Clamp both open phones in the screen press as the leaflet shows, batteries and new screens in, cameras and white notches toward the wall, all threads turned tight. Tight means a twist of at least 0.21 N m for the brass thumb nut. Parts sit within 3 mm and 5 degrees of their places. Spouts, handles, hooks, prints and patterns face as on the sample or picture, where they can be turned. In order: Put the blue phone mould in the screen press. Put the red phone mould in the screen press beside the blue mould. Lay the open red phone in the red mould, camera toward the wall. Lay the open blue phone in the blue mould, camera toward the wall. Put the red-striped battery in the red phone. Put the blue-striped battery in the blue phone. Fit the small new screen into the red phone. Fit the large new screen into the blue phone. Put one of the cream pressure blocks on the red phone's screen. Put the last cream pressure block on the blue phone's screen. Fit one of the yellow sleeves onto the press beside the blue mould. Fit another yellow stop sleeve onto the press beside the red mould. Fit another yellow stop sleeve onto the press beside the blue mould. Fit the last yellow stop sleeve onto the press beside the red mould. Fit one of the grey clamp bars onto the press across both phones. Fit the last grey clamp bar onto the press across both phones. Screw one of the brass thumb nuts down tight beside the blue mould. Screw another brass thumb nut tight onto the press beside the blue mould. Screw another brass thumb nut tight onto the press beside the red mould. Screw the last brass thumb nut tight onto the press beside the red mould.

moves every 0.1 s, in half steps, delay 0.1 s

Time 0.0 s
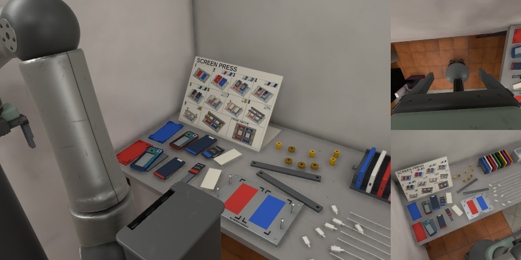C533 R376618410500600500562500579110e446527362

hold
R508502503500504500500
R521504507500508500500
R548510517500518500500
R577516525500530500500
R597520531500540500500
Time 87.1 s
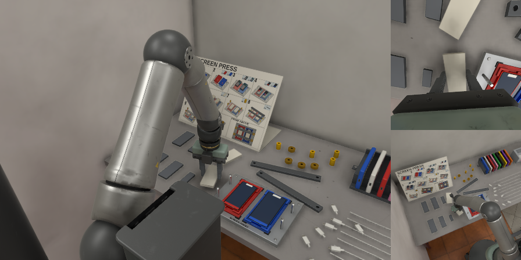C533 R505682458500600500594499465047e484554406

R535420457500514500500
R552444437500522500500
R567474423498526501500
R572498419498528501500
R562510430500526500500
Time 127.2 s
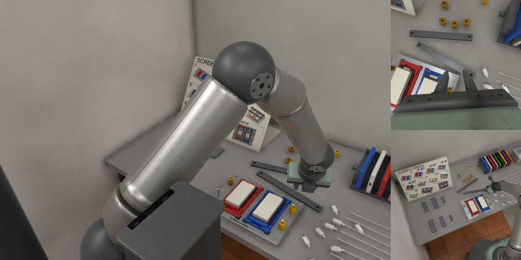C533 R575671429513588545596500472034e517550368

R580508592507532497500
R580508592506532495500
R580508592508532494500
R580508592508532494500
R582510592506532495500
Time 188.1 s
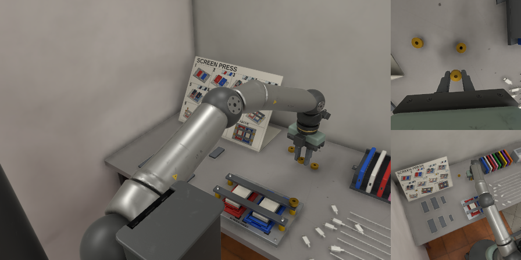C533 R582676461500600500569500428027e511592415

R458486418498408501500e472410469
R461486419498408501500
R461486419498408501500
R461486419498406501500
R461486419498406501500
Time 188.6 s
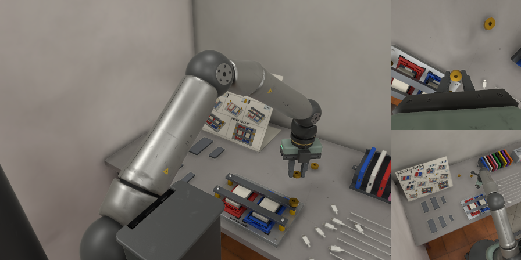C533 R571672439500600501600500508027e505566404

R459486420500408500500
R459486420500408500500
R462486421498408501500
R463486423498408501500
R463486423500410500500
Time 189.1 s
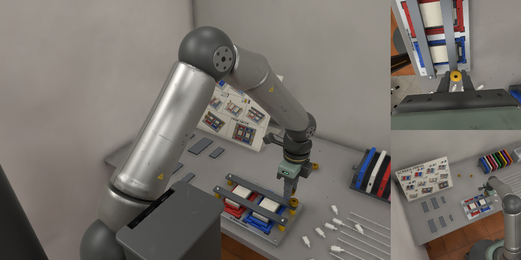C533 R560668417500600500556500583027e503548386

R465488428500416500500
R473506444498436501500
R480524463499456503500
R489530481499476503500
R497526493500492500500
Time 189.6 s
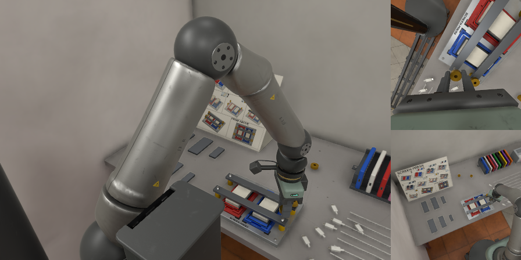C533 R552670401499600500498500600027e502541372

R500516500
hold
hold
R502502499500500500500
R502506499
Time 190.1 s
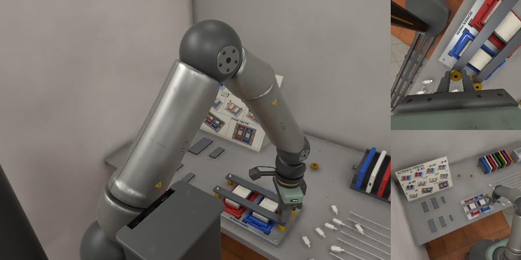C533 R552672401500600500497500600027e504543373

R500506500
R500506500
R499508498
R500508500
hold
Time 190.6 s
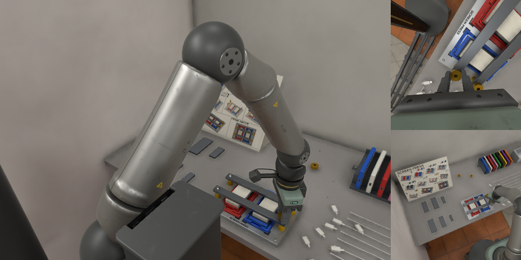C533 R552674401499600500497500600026e505543373

hold
R500502500500546500500
R500502500500594500500
R500502500500610500500
R500502500500612500500
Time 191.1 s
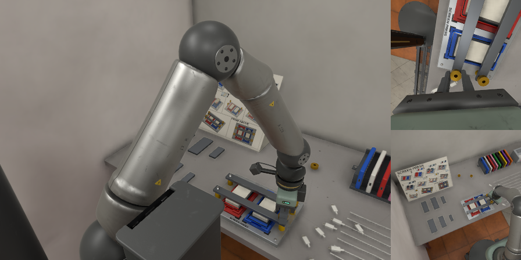C533 R552674401499600500541500591025e504544376

R500502500500612500500
R500502500500612500500e475508541
R500502500500614500500
R500502500500612500500
R500502500500612500500
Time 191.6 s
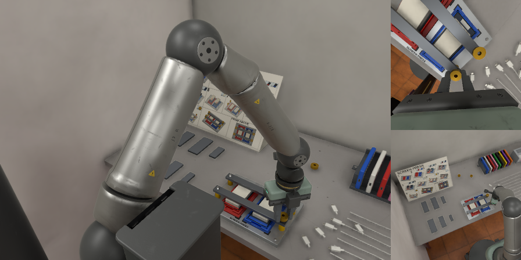C533 R552674401500600501600500508025e498545385

R500502500498612501500
R500500500500612500500
R500500500500612500500
R500500500500612500500
R500500500500612500500
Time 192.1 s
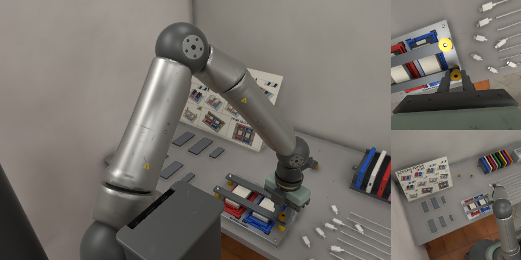C533 R552674401500600500555500416025e492549395

R502500499500610500500
R502500499500610500500
R502500499500612500500e474530543
R502500499500612500500
R502500499500610500500
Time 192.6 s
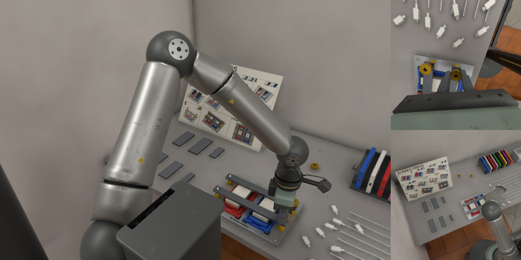C533 R552675401500600500453500412025e485555406

R502500499500610500500
R502498499500610500500
R502498499500612500500
R502498499500612500500e481538534
R500498500500610500500
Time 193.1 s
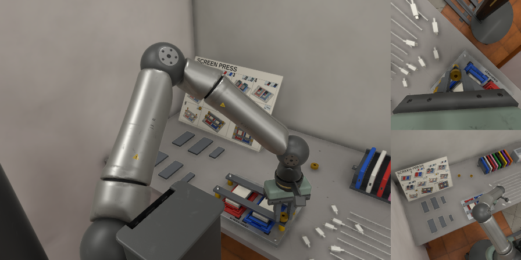C533 R552675401500600500400500498025e480564415

R500498500500610500500
R500498500500604500500
R500498500500564500500
hold
R500498500500502500500
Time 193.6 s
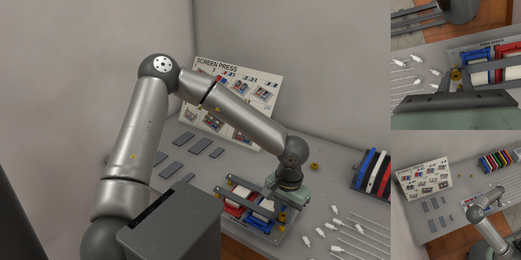C533 R552675401500600500430500572025e476572422

hold
R500498500500492500510
R500498500500452500508e505488491
R500498500500406500500
R500500500500388500500
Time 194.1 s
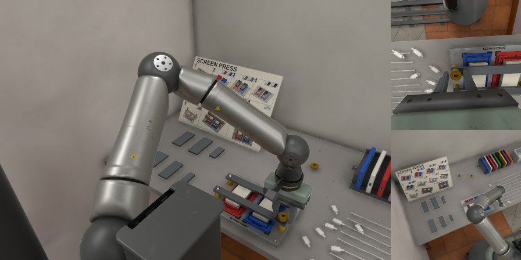C533 R552674401500600500414500551033e476571421

R500500500500384500500
R499500498500384500500e517468472
R499500498500384500500
R500500500500384500500
R500500500500384500500
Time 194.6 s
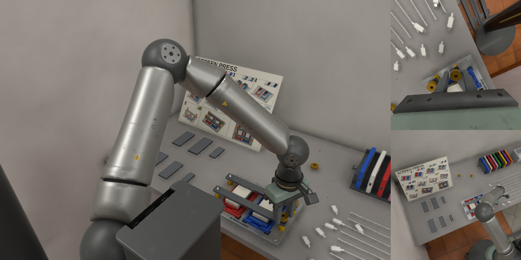C533 R552674401500600500416500445033e481561413

R500500500500384500500
R500500500500384500500
R500498500500384500500
R500498500500384500500
R500500500500384500500
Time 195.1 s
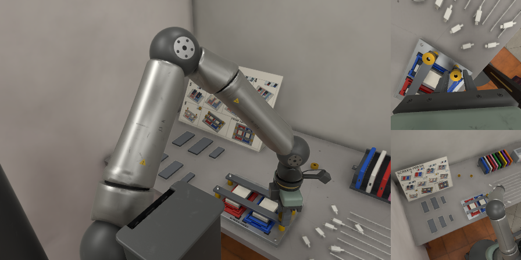C533 R552674401500600500512500401033e488552402

R500500500500384500500e518484469
R500500500500384500500
R500500500500384500500
R500500500500384500500
R500500500499384498500
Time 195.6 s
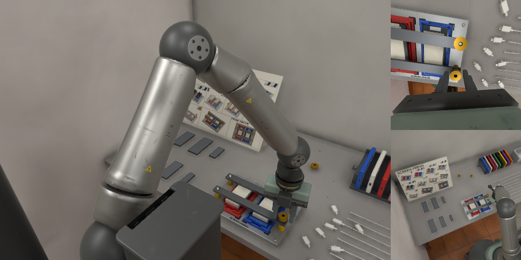C533 R552674401500600500595501468033e494547392

R500500500499384498500
R499500498500384500500
R500500500500386500500
R500500500500386500500
R500500500500384500500
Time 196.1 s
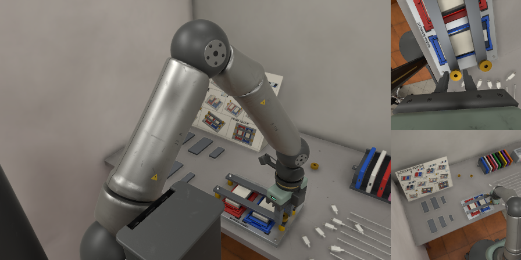C533 R552674401500600500571500571033e500544381

R500500500500400500487
R500500500500484500500
R500500500500572500500
R500500500500610500500
R500500500500616500500
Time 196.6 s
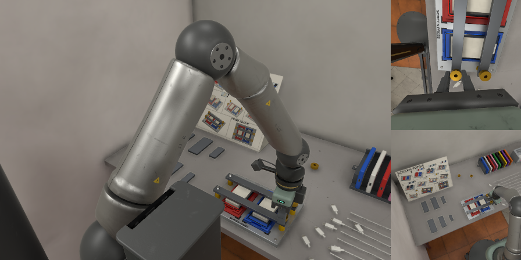C533 R552674401500600500559500581027e502544378

R500500500500616500493e475508541
R500500500500616500504
R500500500500616500500
R500500500500616500500
R501500502500616500500
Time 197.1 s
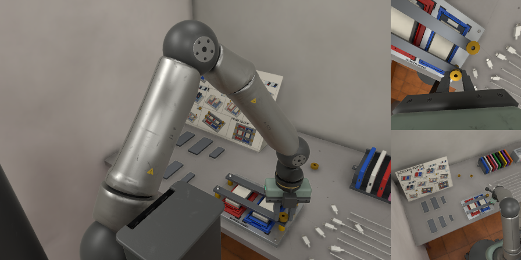C533 R552675401500600500598500482027e496546388

R501500502500616500500
R501500502500616500500
R501500502500616500500
R503500501500616500500e474524543
R502500499500616500500
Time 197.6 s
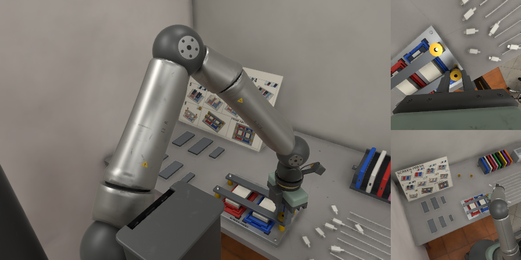C533 R552675401500600500527500404027e490550398

R502500499499616498500
R502500499499616498500
R502500499500616500500
R502500499500616500500
R502500499500616500500e477536540
